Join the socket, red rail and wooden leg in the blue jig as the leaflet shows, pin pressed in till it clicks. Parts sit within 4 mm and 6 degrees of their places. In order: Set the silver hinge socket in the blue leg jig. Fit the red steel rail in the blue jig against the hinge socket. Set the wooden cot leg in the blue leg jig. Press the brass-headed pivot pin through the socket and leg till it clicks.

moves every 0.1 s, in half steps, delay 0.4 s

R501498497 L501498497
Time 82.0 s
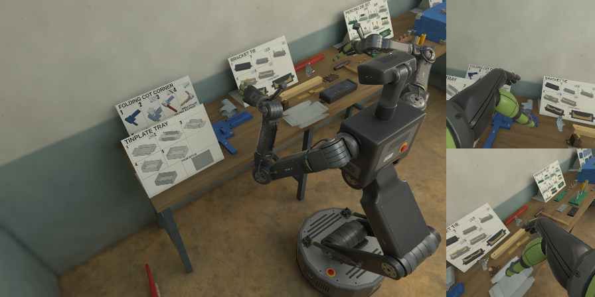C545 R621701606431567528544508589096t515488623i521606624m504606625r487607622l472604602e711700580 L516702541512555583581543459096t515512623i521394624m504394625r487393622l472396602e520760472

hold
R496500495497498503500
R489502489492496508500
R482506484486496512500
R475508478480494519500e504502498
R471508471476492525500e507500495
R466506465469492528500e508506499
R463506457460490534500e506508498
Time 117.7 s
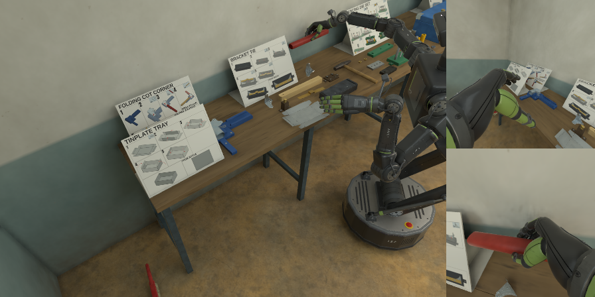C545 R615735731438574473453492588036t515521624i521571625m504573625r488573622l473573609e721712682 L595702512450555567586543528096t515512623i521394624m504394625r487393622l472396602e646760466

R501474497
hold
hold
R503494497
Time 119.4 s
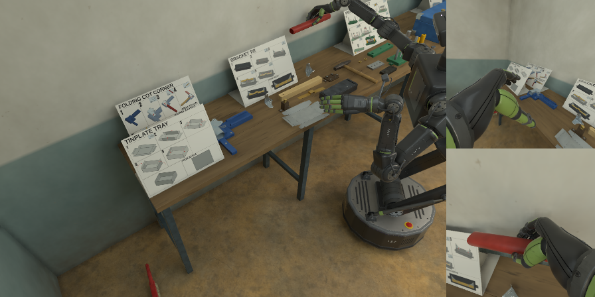C545 R615713731438574473453492588036t515521624i521571625m504573625r488573622l473573609e712713681 L595702512450555567586543528096t515512623i521394624m504394625r487393622l472396602e646760465

Re469522493
R501496497e469524489
Re465522489
R503496497e464522487
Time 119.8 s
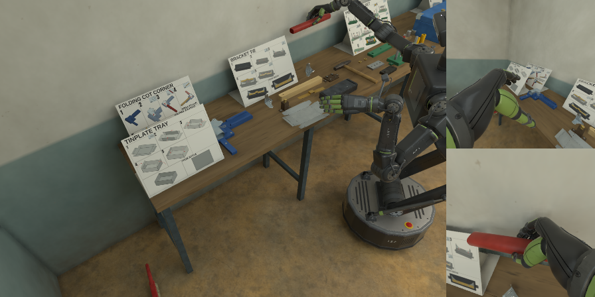C545 R615713731438574473453492588036t515521624i521571625m504573625r488573622l473573609e709717680 L595702512450555567586543528096t515512623i521394624m504394625r487393622l472396602e646760465

Re467516488
Re468516485
Re461512484
Re461508484
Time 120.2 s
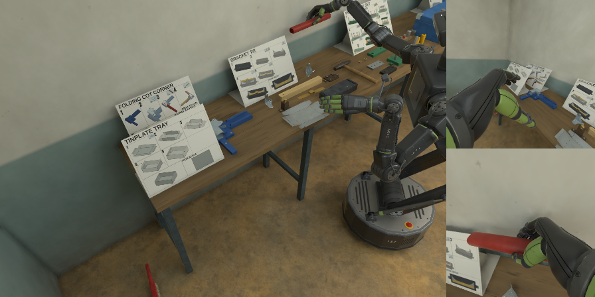C545 R615713731438574473453492588036t515521624i521571625m504573625r488573622l473573609e703722679 L595702512450555567586543528096t515512623i521394624m504394625r487393622l472396602e646760465

hold
hold
hold
R504494498
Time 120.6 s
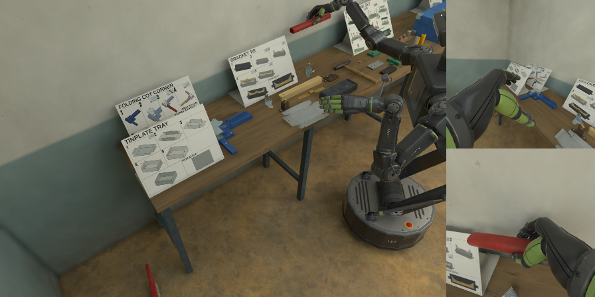C545 R615713731438573473453492588036t515521624i521571625m504573625r488573622l473573609e696725676 L595702512450555567586543528096t515512623i521394624m504394625r487393622l472396602e646760465

B501502499
B502506498
B504511497
B505516496
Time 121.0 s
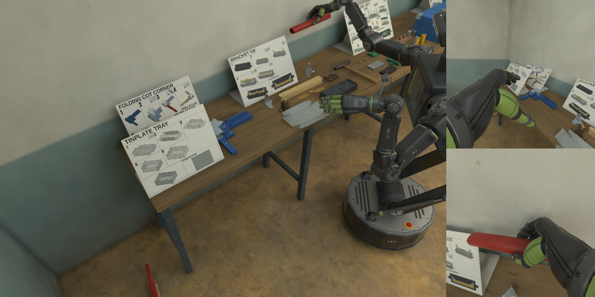C545 R615713730438574473452492588036t515521624i521571625m504573625r488573622l473573609e694726674 L595702512450555567586543528096t515512623i521394624m504394625r487393622l472396602e646760465

B507520495
B508524494
B510528493
B511532491
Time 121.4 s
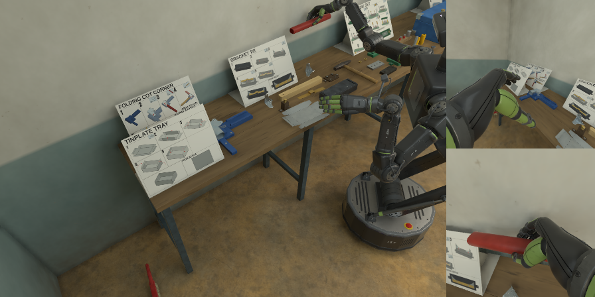C545 R615713730438573473453492588036t515521624i521571625m504573625r488573622l473573609e693726673 L594702512451555567586543528096t515512623i521394624m504394625r487393622l472396602e644760464

B512536490
B514540489
B515544488
B516548487
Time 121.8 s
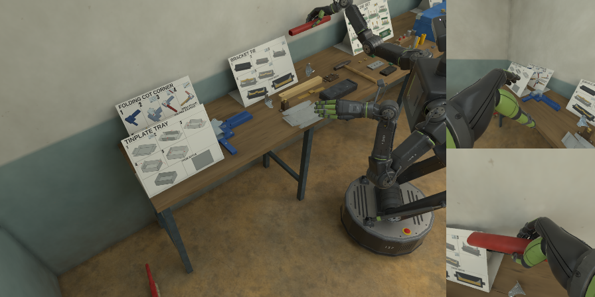C545 R612713722437574474454492589036t515521624i521571625m504573625r488573622l473573609e690726664 L587702504452555568586543526096t515512623i521394624m504394625r487393622l472396602e637760456

B517551487
B519554486
B520557485
B521559484
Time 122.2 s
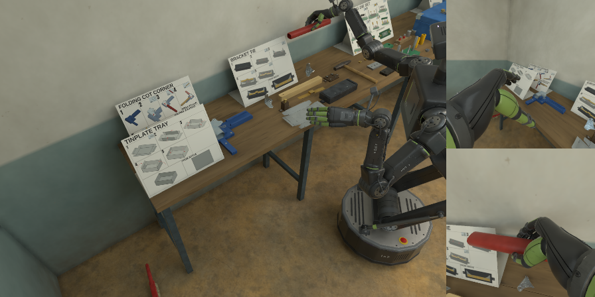C545 R609713710436574476457492590036t515521624i521571625m504573625r488573622l473573609e685726650 L577702494454555570587543523096t515512623i521394624m504394625r487393622l472396602e625760444

B522562483
B523564482
B523566482
B524567482
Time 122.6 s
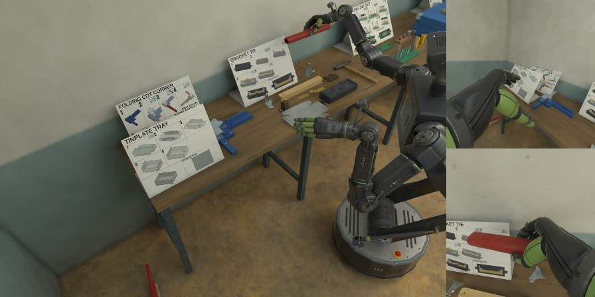C545 R603713694436574479461492592036t515521624i521571625m504573625r488573622l473573609e676726631 L562702479457555572588543520096t515512623i521394624m504394625r487393622l472396602e608760427

Ri499487497m500490497r500497499l501500500 B524569482
B525571481
B525571481
B526572480
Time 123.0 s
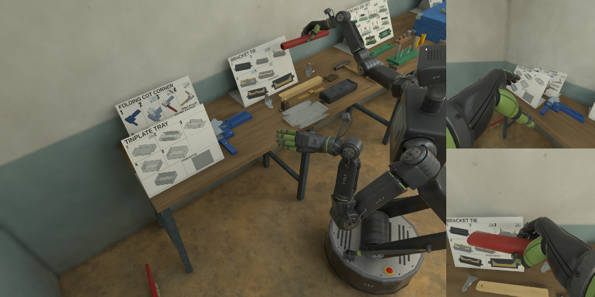C545 R596713676435574483466492594036t515521624i521571625m504573625r488573622l473573609e665726609 L543702463461555574589543515096t515512623i521394624m504394625r487393622l472396602e587760409

Rt502527493l499500500 B525572480
B525572480
B525572481
B526571481
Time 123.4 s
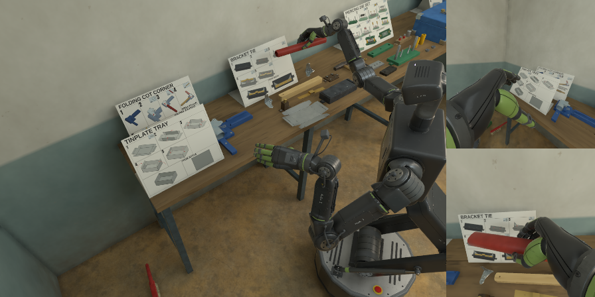C545 R586713656434574486471492595036t515521624i520571625m503573625r488572621l474573609e652726585 L522702446465555576590543510096t515512623i521394624m504394625r487393622l472396602e562760390

B525570481
B524569481
B524568482
B524566482
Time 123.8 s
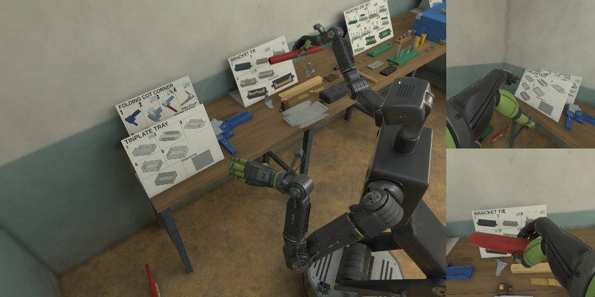C545 R576713636433574490477492597036t515521624i520571625m503573625r488572621l473573609e637726561 L499702431470555578590543505096t515512623i521394624m504394625r487393622l472396602e536760372

B523565483
B522563483
B521560484
B520557484
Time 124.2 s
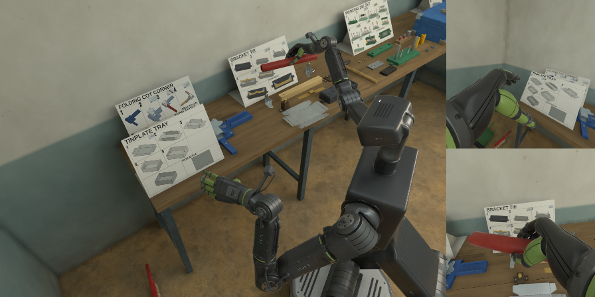C545 R564713618433574494483492598036t515521624i520571625m503573625r488572621l473573609e621726539 L476702417474555579590543500096t515512623i521394624m504394625r487393622l472396602e510760356

B519554485
B518551486
B516548487
B515545488
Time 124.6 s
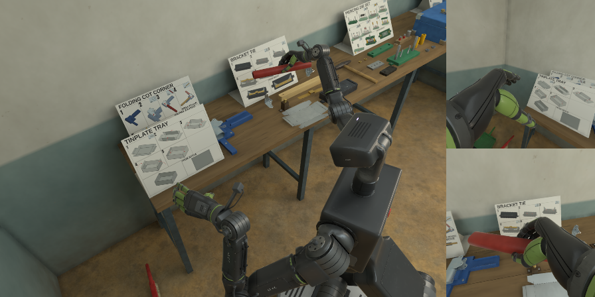C545 R552713601432574498488492599036t515521624i520571625m503573625r488572621l473573609e606726520 L455702405478555581590543495096t515512623i521394624m504394625r487393622l472396602e485760343

B514541489
Rt501527492i500486497l500499500 B513537490
B511533491
B510530492
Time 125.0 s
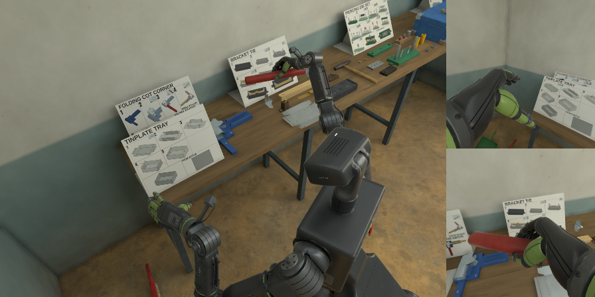C545 R543713588432574500492492599036t515521624i520571625m503573625r488572621l473573609e593726505 L437702397482555582590543491096t515512623i521394624m504394625r487393622l472396602e464760333

B509525494
B507521495
B505516496
B504512496
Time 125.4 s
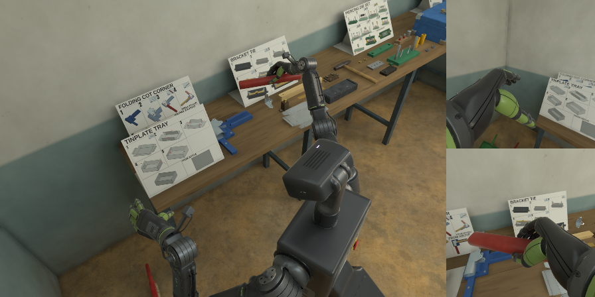C545 R535713579432574502495492600036t515521624i521571625m503573625r488572621l473573609e583726495 L423702391484555582590543489096t515512623i521394624m504394625r487393622l472396602e449760327

B503507498
hold
hold
hold
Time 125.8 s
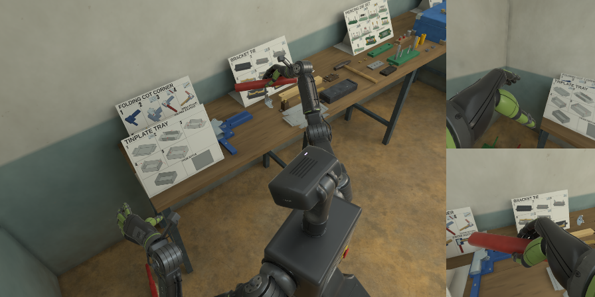C545 R530713574432574504496492600036t515521624i521571625m503573625r488572621l473573609e577726489 L415702387486555582589543487096t515512623i521394624m504394625r487393622l472396602e440760323

hold
hold
hold
R506508493
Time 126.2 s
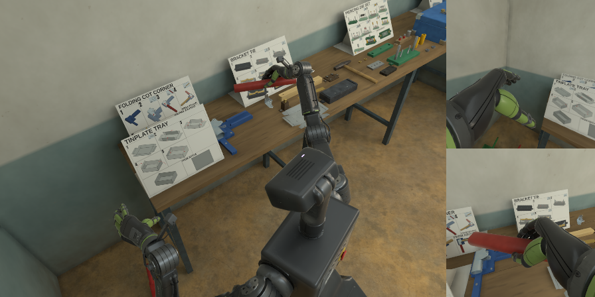C545 R529713573432574504497492600036t515521624i521571625m503573625r488572621l473573609e575726487 L414702387486555582589543487096t515512623i521394624m504394625r487393622l472396602e438760322

R514528492
R522554486500502500500
R524574479500504500500
R520588470500506500500
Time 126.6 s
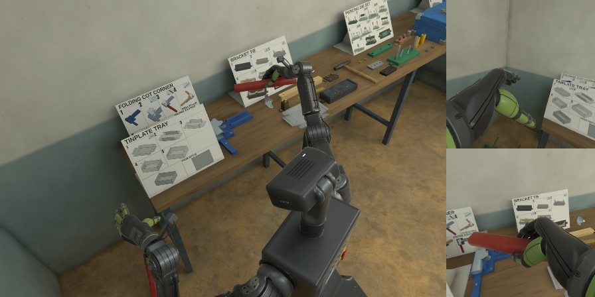C545 R530713573432574504497492600036t515521624i521571625m503573625r488572621l473573609e575726488 L414702387486555582589543487096t515512623i521394624m504394625r487393622l472396602e438760322

R511592463500510500500
R495592452500514500500
R483586444500518500500
R471578436500522500500
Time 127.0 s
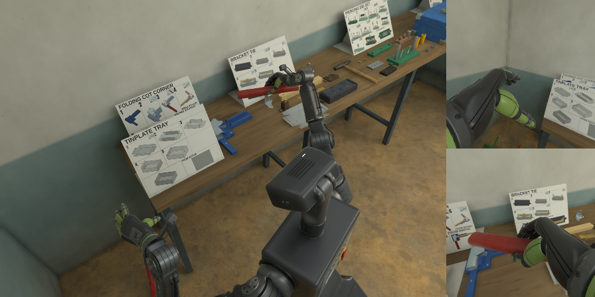C545 R533724571433574505499492600036t515521624i521571625m503573625r488572621l473573609e581737485 L414702387486555582589543487096t515512623i521394624m504394625r487393622l472396602e438760322

R461570432500526500500
R449562430500530500500
R443552431500534500500
R439542432500536500500
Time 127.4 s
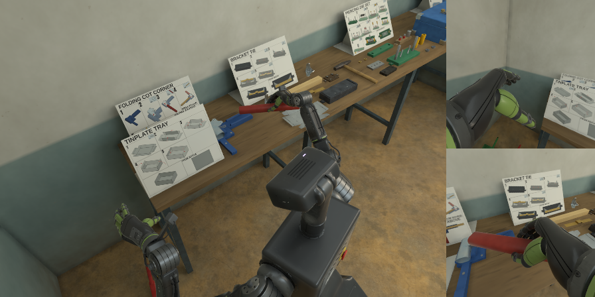C545 R533745562433574512509492599036t515521624i521571625m503573625r488572621l473573609e588757475 L414702387486555582589543487096t515512623i521394624m504394625r487393622l472396602e438760322

R440534434500536500500
R440526439500536500500t500527492l499499500
R439520443500536500500
R440516445501538502500
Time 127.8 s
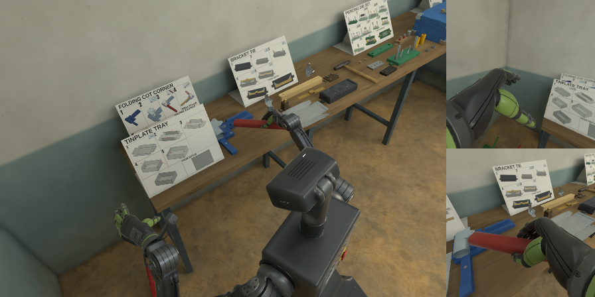C545 R524759549438574527531491595036t515521624i521571625m503573625r488572621l473573609e584773464 L414702387486555582589543487096t515512623i521394624m504394625r487393622l472396602e438760322

R441514447501538502500
R442512449500536500500
R442510450502536499500i500487497l500498500
R445510451502536499500e423490478
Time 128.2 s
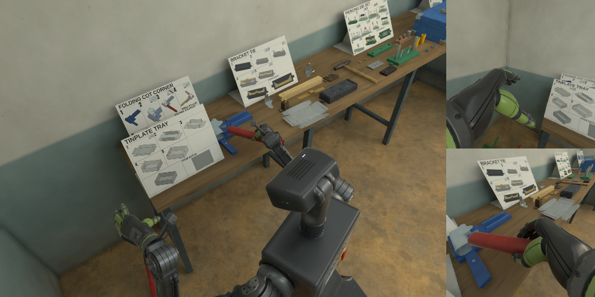C545 R512767537448574543555491583036t514521624i521571625m503573625r487572621l472573609e570781455 L414702387486555582589543487096t515512623i521394624m504394625r487393622l472396602e438760322

R451510455500532500500
R463506468500524500500
R475504478500516500500
R490500487
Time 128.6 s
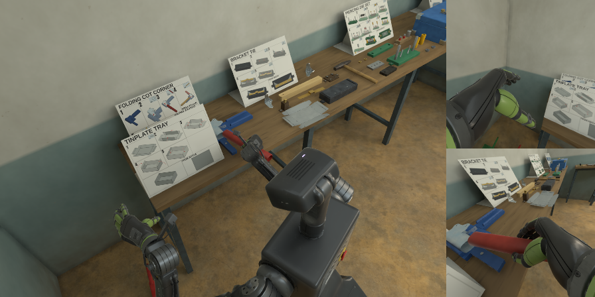C545 R501771526461573556576491564036t514521624i521571625m503573625r487572621l472573609e552782448 L414702387486555582589543487096t515512623i521394624m504394625r487393622l472396602e438760322

hold
R502496499
hold
hold
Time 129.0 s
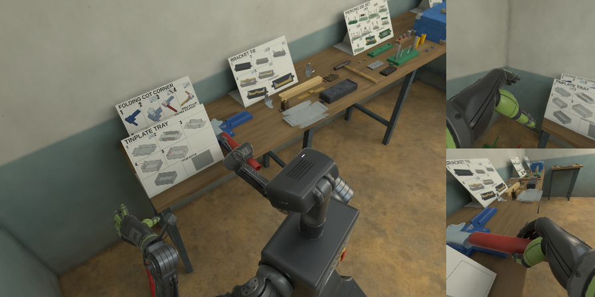C545 R492773519473573563587490549036t514521624i521571625m503573625r487572621l472572609e541780444 L414702387486555582589543487096t515512623i521394624m504394625r487393622l472396602e438760322

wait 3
R504496500
Rl501498500
hold
hold
R502502504
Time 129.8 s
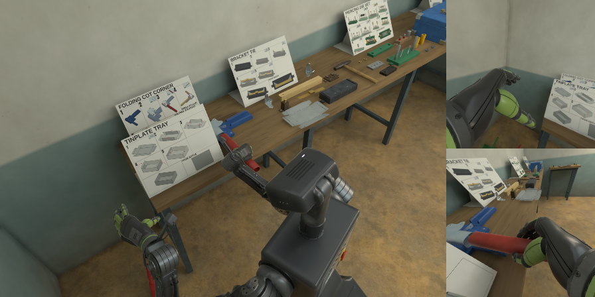C545 R492773519473573563587490548036t514521624i521571625m503573625r487572621l472572609e540780444 L414702387486555582589543487096t515512623i521394624m504394625r487393622l472396602e438760322

R499506509497498499500
R495510515
R494510518498498501500
R494508516
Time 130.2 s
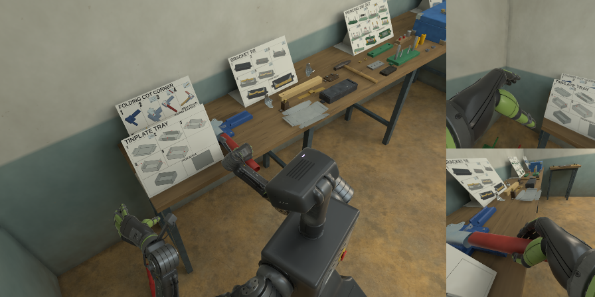C545 R492773519473573563587490548036t514521624i521571625m503573625r488572621l472572609e540780444 L414702387486555582589543487096t515512623i521394624m504394625r487393622l472396602e438760322

R493502514
R493498514
R494496511
R495496509
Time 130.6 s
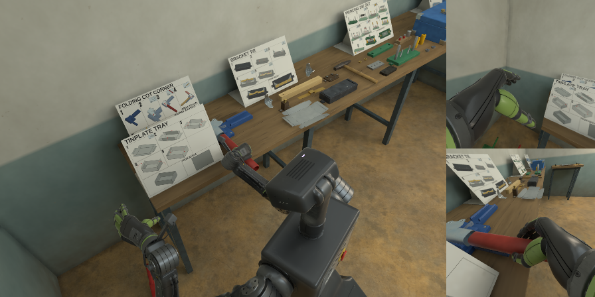C545 R491776523473574561586491550036t514521624i521571625m503573625r488572621l472572609e540779445 L414702387486555582589543487096t515512623i521394624m504394625r487393622l472396602e438760322

R498496505
hold
R502496499
hold
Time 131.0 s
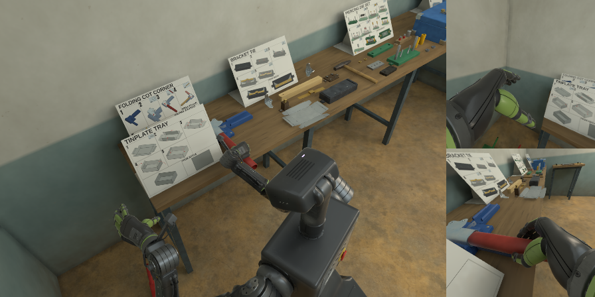C545 R489777526472574561586491550036t514521624i521571625m503573625r488572621l472572609e538778446 L414702387486555582589543487096t515512623i521394624m504394625r487393622l472396602e438760322

hold
R500498504
R495498513503500501500
R483500527503500503500
R476500541503500503500
R468498553
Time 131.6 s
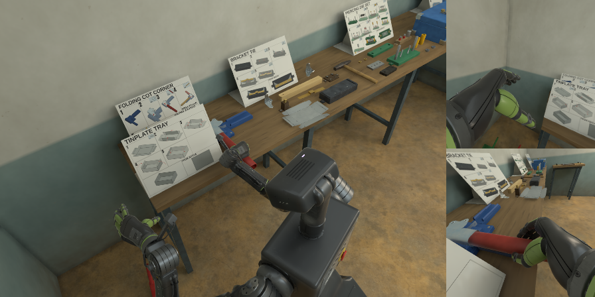C545 R488777526472574561586491550036t514521624i521571625m503573625r487572621l472572609e538777446 L414702387486555582589543487096t515512623i521394624m504394625r487393622l472396602e438760322

R464496559
R462496559501500502500
R467496555
R475496543
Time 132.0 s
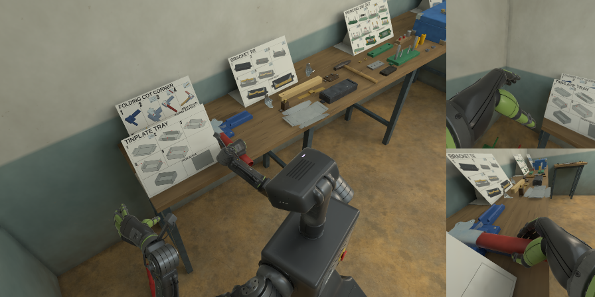C545 R484778533471572563586491550036t514521624i521571625m503573625r487572621l472572609e535774449 L414702387486555582589543487096t515512623i521394624m504394625r487393622l472396602e438760322

R482496529
R490496517
R495496509
R496496506
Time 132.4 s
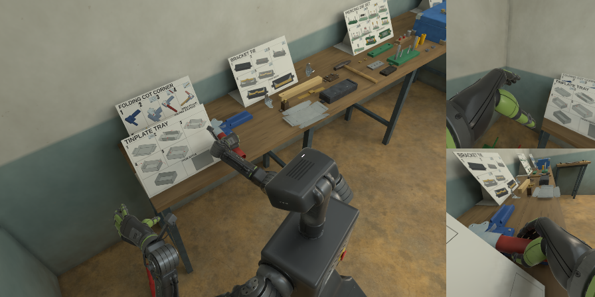C545 R476778546471572563586491550036t514521624i521571625m503573625r488572621l472572609e527762455 L414702387486555582589543487096t515512623i521394624m504394625r487393622l472396602e438760322

Rt503527492r501498500l502499500
hold
hold
R501498502t503521495i500490498m501492498r500498500l501499500 L503498501
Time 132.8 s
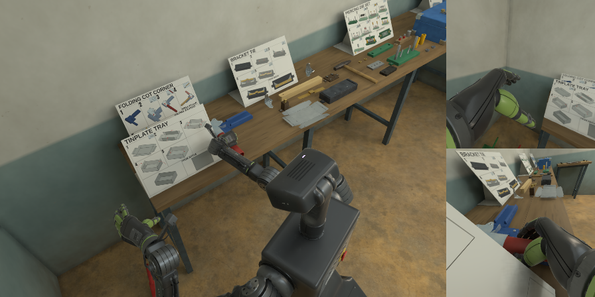C545 R474778549471572563587491549036t513521624i521571625m503573625r487573621l472572609e524756457 L414702386486555583589543487096t515512623i521394624m504394625r487393622l472396602e438760322

R504498500t501507499i500497499m500497499r500499500l500499500
R504498500500500500500t500499500i500501500m500501500r500501500l500501500
Rt500497500i500503500m500503500r500503500l500503500
Rt500496500i500505500m500505500r500506500l500505500
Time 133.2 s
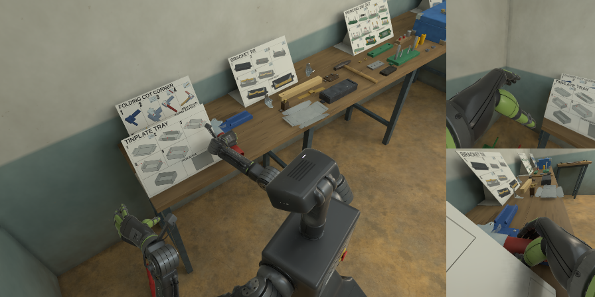C545 R474778549471572563587491549036t513521624i521571625m503573625r488573622l472573610e524756457 L414702387486555582589543487096t515512623i521394624m504394625r487393622l472396602e438760322

Rt502496500i500505500m500505500l500506500
Ri500503500m501501500r500501500
Rt502500500
Rr500499500
